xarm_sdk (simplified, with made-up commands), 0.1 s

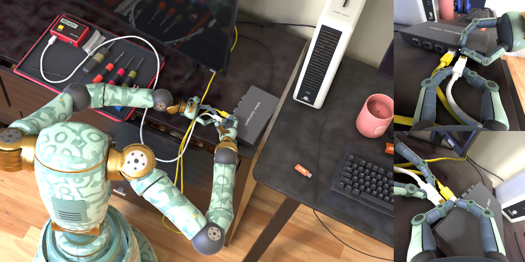R 326 -410 35, 96 -2 -28, 16 -76 63, 2, tips 0 -12 91, 0 1 92. L 331 -365 18, -6 -95 -29, -100 7 0, 7, tips 0 7 95, 0 -10 97. Camera -696 -319 1714, 50 0 -87, 10 -99 5
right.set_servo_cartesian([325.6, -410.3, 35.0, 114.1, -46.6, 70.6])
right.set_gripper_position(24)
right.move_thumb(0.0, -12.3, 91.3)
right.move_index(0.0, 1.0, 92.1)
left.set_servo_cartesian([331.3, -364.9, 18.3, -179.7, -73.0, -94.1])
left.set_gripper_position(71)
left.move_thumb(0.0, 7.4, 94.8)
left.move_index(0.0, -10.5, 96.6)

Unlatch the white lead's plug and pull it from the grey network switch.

right.set_servo_cartesian([325.5, -410.1, 34.7, 114.4, -46.8, 70.3])
right.set_gripper_position(116)
right.move_thumb(0.0, -23.2, 95.9)
right.move_index(0.0, 1.9, 94.2)
left.set_servo_cartesian([331.8, -364.3, 17.3, -179.7, -72.8, -94.1])
left.set_gripper_position(0)
left.move_thumb(0.0, -22.7, 68.4)
left.move_index(0.0, 28.1, 52.8)
